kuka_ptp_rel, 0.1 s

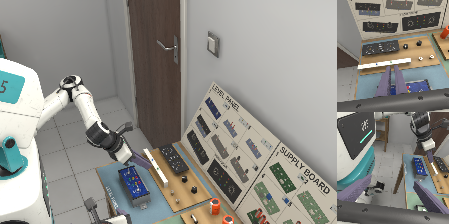R joints 31 49 6 139 -60 95 -18, 264 -127 179, -4 79 -61, 100 4 0, 128. L joints 99 41 -92 128 -121 90 92, 491 145 85, 61 6 -79, 9 -100 0, 11. Torso joints 253. Camera 242 -866 1056, 26 77 -58, 94 -33 -2

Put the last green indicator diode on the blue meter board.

L: PTP_REL {A1 -1.03, A2 -0.09, A3 -0.47, A4 -2.16, A5 -1.17, A6 -1.59, A7 -1.40}
